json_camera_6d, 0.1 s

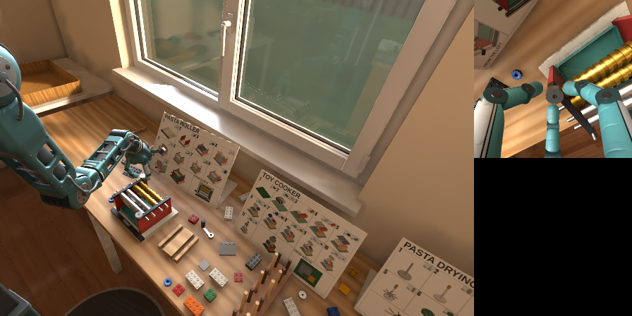R -395 69 1077, -10 75 65, -29 60 -74, 33, tips 0 -25 152, 21 12 152, -21 12 152. Base. Camera 918, 10 -76 -64
{"arm": {"position": [-0.395, 0.069, 1.077], "rotation": [0.951, 0.263, -0.161, -0.292, 0.603, -0.742], "gripper": 0.033, "thumb": [0.000, -0.025, 0.152], "index": [0.021, 0.012, 0.152], "middle": [-0.021, 0.012, 0.152]}, "base": [0.000, 0.000, 0.000]}

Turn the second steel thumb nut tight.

{"arm": {"position": [-0.394, 0.069, 1.076], "rotation": [0.950, 0.266, -0.165, -0.298, 0.601, -0.741], "gripper": 0.032, "thumb": [0.000, -0.023, 0.152], "index": [0.020, 0.012, 0.152], "middle": [-0.020, 0.012, 0.152]}, "base": [0.000, 0.000, 0.000]}
